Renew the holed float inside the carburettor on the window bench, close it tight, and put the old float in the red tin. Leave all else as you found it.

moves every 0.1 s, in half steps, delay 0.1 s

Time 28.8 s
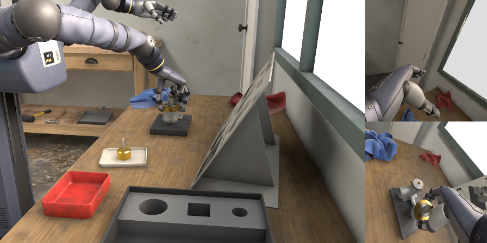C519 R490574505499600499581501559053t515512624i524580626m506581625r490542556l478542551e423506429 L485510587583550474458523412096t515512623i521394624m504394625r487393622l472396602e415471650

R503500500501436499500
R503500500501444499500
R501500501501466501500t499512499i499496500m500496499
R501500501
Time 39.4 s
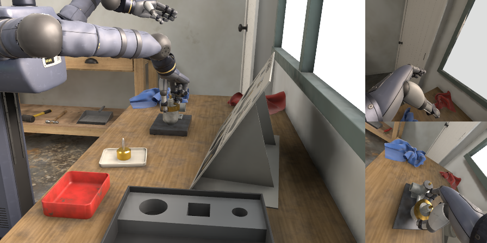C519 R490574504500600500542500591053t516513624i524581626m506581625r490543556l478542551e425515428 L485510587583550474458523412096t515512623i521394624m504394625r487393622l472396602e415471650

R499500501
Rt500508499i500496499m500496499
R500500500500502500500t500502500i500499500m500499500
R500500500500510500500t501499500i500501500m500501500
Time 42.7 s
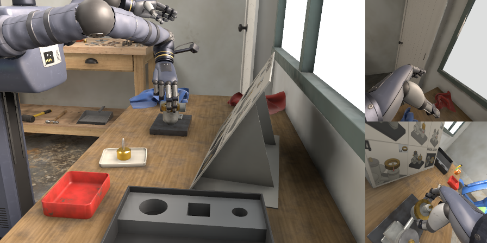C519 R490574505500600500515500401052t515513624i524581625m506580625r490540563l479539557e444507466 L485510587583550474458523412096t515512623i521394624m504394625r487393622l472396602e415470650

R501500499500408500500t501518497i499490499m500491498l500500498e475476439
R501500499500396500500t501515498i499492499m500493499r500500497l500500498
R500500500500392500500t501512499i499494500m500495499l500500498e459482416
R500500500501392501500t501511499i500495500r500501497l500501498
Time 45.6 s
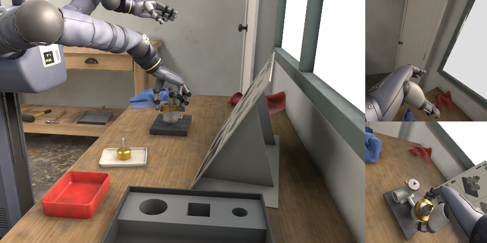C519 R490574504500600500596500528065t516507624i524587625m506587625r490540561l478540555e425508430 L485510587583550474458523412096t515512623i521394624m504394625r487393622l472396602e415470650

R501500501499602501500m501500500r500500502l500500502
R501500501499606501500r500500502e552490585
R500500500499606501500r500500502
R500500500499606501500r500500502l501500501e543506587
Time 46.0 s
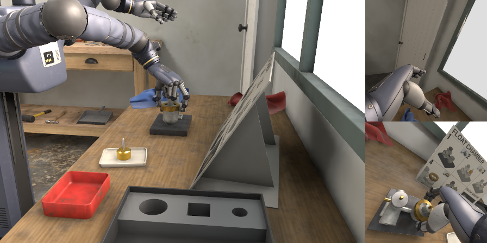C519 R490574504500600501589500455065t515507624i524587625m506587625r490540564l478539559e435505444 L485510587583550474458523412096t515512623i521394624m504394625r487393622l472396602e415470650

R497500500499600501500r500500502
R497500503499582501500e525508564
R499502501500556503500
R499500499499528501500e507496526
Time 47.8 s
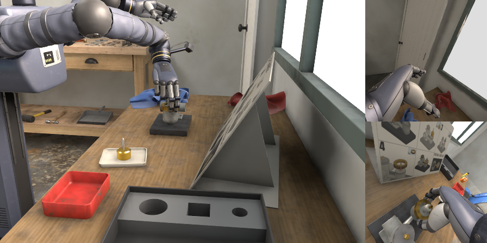C519 R490574504500600500527500404052t515513624i524580625m506580625r490540562l479540556e443507462 L485510587583550474458523412096t515512623i521394624m504394625r487393622l472396602e415470650

R500494500501460501500t501511499i500494499m500495499l500500498
R500494500501430499500t501508499i500496499m500496499r500501497l500500498
R500494500501408499500t501507500i500496500l500501498e470480433
R500494500501396499500m500497499
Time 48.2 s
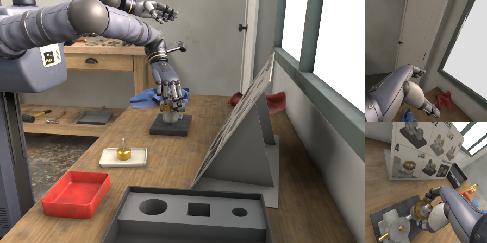C519 R490574504499600500553501415053t515512624i524581625m506580625r490540559l479540553e441505456 L485510587583550474458523412096t515512623i521394624m504394625r487393622l472396602e415470650

R499496501501392499500t500509499m500496499r499501500
R499496501500392500500t500512499i499494500m500495499r499501499e450502414
R499496501500392500500t500514498i499493499m500494499
R499496501501396499500r500501499l500501499e453502438
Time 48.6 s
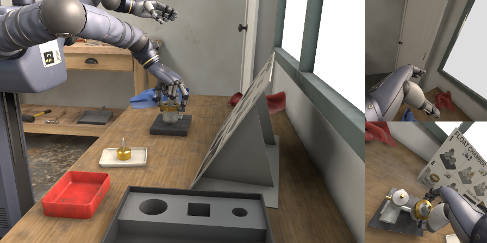C519 R490574504499600500598501478053t516512625i524581626m506580625r490542557l479541552e432504439 L485510587583550474458523412096t515512623i521394624m504394625r487393622l472396602e415471650

R497498500503410500500t500513499r500501499
R499498499503422500500t500511499e476502473
R500496500501428501500t500510499i500493500m500494499
R500496500501432501500t500509499
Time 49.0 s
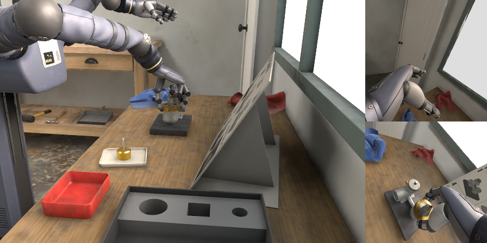C519 R490574504500600500589500546053t515513624i524581625m506580625r490543556l478542551e424505429 L485510587583550474458523412096t515512623i521394624m504394625r487393622l472396602e415471650

R500496500503440500500i499494499m500495499
R499496501501464499500i499494499
hold
R500502500500498500500
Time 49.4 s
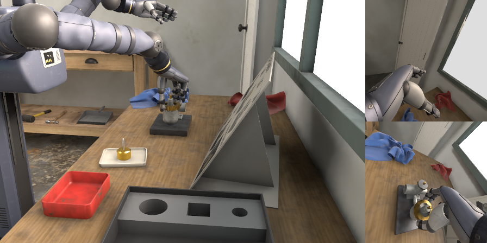C519 R490573504500600500563500578053t515512624i524580625m506580625r490543556l478542551e423510427 L485510587583550474458523412096t515512623i521394624m504394625r487393622l472396602e415471650

R500502500
hold
R499496499
R499482499
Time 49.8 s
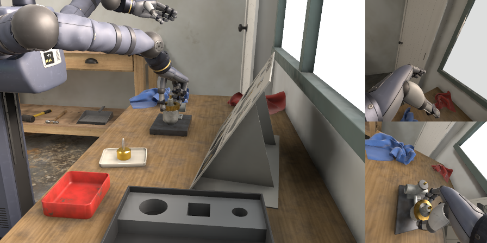C519 R490573504500600500562500578053t515512624i524580625m506580625r490543556l478542551e423510427 L485510587583550474458523412096t515512623i521394624m504394625r487393622l472396602e415471650

R499468501
R499458501
R500452500
R496448498499498501500
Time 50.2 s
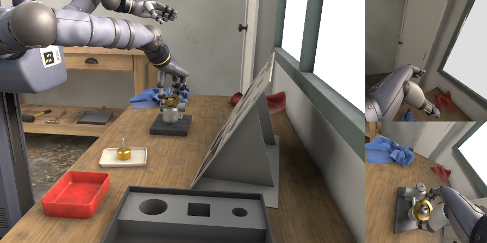C519 R490567505500600500562500578053t515512624i524580625m506580625r490543556l478542551e422508427 L485510587583550474458523412096t515512623i521394624m504394625r487393622l472396602e415471650

R485452498500494503500
R458472495500482500500
R434498492500470500500
R428530494500464500500
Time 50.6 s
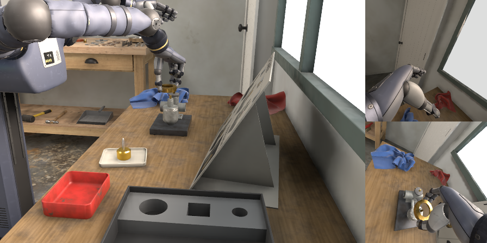C519 R484558504500600500555500584053t515512624i524580625m506580625r490543556l478542551e418507423 L485510587583550474458523412096t515512623i521394624m504394625r487393622l472396602e415471650

R433554500501464501500
R438568502501464501500e487536482
R439570504500462500500e491536487
R440572505500462500500e492538488
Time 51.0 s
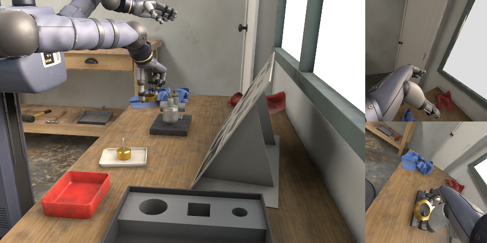C519 R471568504500600500533500594053t515512624i524580625m506580625r490543556l478542551e415513419 L485510587583550474458523412096t515512623i521394624m504394625r487393622l472396602e415471650

R445572504501468501500e497534497
R464568502501480501500e500534497
R486560502500492500500e504530502 Le500498500
R497548500
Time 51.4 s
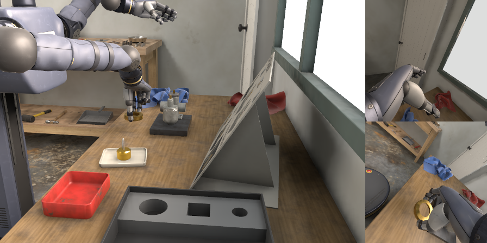C519 R460584505500600500511500599053t515512624i524580625m506580625r490543556l478542551e414521418 L485510587583550474458523412096t515512623i521394624m504394625r487393622l472396602e415470650

R499536499
R500522500500500500500
R500518500
R500510500
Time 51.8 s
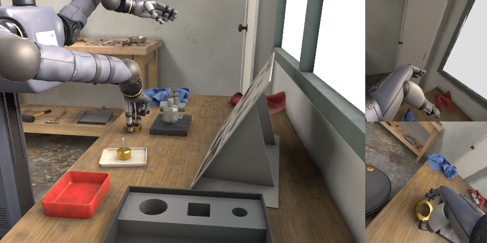C519 R459592505500600500510500600053t515512624i524580625m506580625r490543556l478542551e415525419 L485510587583550474458523412096t515512623i521394624m504394625r487393622l472396602e415471650

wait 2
Rt500508500i500496500m500497500
Rt500502500i500499500m500499500
Rt500499500i500501500m500501500
Rt500498500i500502500m500503500
Rt500497500i500504500m500504500
Rt500495500i500505500m500506500
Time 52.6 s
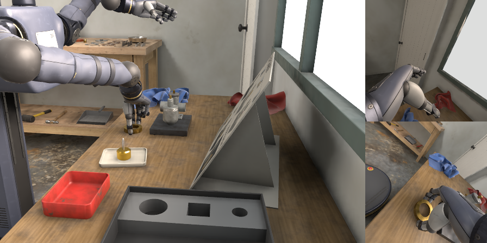C519 R459593505500600500510500600057t515510624i524582625m506581625r490543556l478542551e415526419 L485510587583550474458523412096t515512623i521394624m504394625r487393622l472396602e415471650

Rt500493500i500506500m500508500r500499504l500500503
Rm501508500l501498505
Rt500495500i500502500r501497504l501497504
Rm501504501r500499505l501498504
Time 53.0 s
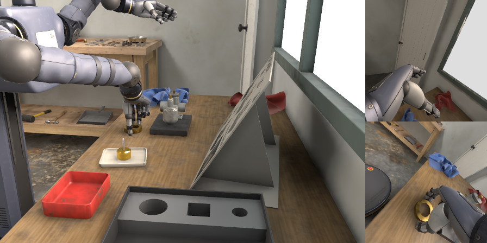C519 R459593505500600500510500600068t515505624i524588625m506588625r490542559l478541554e415526419 L485510587583550474458523412096t515512623i521394624m504394625r487393622l472396602e415471650

R500498500r500499505l500499504
R500484500m500502501r500500504
R501464501t500506500i500497500m500497500l500500501
R508444500t500514500i499494500m499492499r500501498l500501498
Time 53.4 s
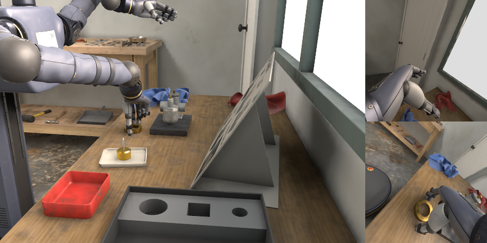C519 R460591505500600500510500600073t515502624i524588625m507591626r490540565l478539559e414524418 L485510587583550474458523412096t515512623i521394624m504394625r487393622l472396602e415471650

R518434500t501521500i499490500m499489499r500500497l501500497e505466506
R545430500t500497500i500503500m500501500r500500501l500500501
R568430501r500500502l500500502
R582432502500502500500r500500502l500500502
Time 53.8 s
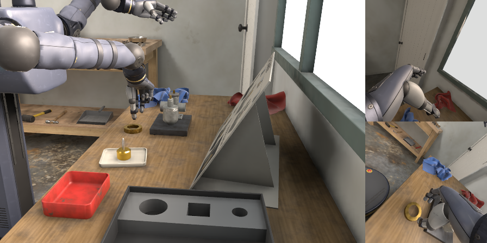C519 R465579505500600500510500600050t516517625i523582625m506583625r490540564l479539557e416519420 L485510587583550474458523412096t515512623i521394624m504394625r487393622l472396602e415471650

R584436501r500500501
R581440500t500499500e539478540
R571452501e536478540
R549472501
